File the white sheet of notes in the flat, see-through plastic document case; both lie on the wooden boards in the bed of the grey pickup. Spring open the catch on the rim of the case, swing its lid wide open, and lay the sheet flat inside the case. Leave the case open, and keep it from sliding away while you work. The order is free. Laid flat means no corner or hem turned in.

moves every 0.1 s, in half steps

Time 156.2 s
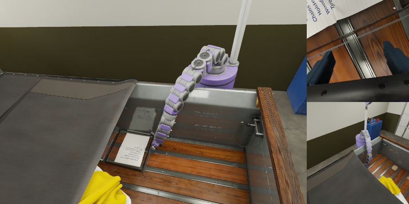C545 R467816440469594512549505587093e511704450

R547452485500498502500
R556436478502494504500
R559434480504492504500
R556426478506488506500
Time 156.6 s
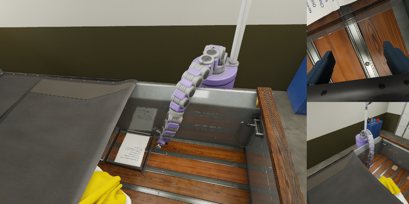C545 R477805436466593511545506589093e520691443

R557424480507484508500
R558420476507482510500
R558420476507482510500e544428477
R556418476507482510500
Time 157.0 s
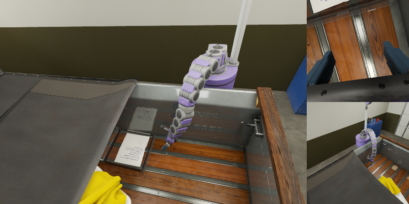C545 R491787429457590510531504595093e531676439

R551414481507480510500
R557416480507480510500
R556418474507482510500
R556422476507482510500
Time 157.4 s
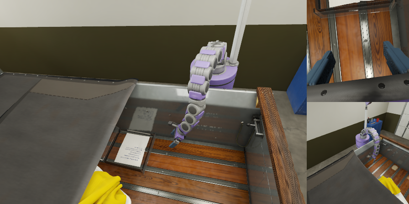C545 R502770423449586507516502599093e543660435

R552422475505482510500
R535452488
R512480497
R500496502502500500500
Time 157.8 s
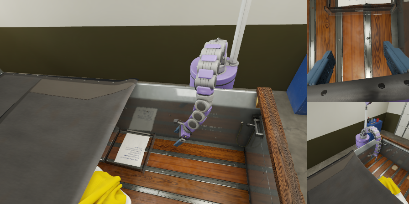C545 R508762421446584505510500600093e552651434

hold
hold
hold
hold
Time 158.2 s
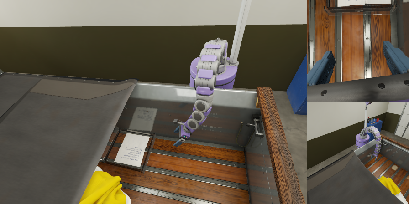C545 R508762421446584506510500600093e552652434

hold
hold
hold
hold
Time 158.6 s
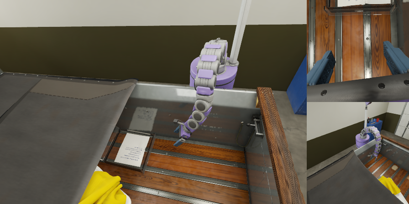C545 R508762421446584506510500600093e552652434

done
